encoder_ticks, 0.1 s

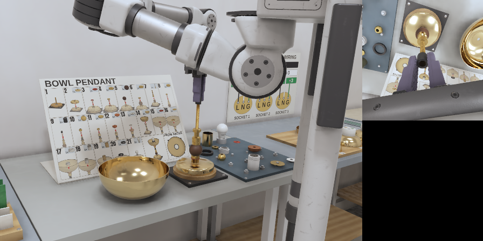R joints -8 108 81 128 70 86 69, 427 -310 239, 0 1 -100, 17 99 1, 17. Torso joints 652. Base. Camera 179 738 425, 27 -93 -23, -96 -28 4
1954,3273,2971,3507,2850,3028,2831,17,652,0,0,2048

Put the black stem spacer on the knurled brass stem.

1955,3272,2974,3509,2853,3026,2829,0,652,0,0,2048
